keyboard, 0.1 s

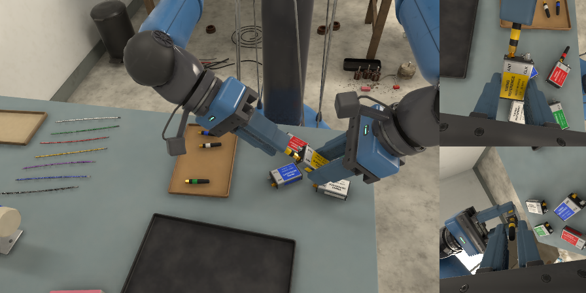R 40 386 314, 75 61 -26, -50 77 39, 17. L 112 436 299, -58 79 21, 33 0 94, 34. Camera 542, -10 77 63, 99 12 0

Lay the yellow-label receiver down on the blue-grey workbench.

R> i9 e7 l3 z5 L> x34
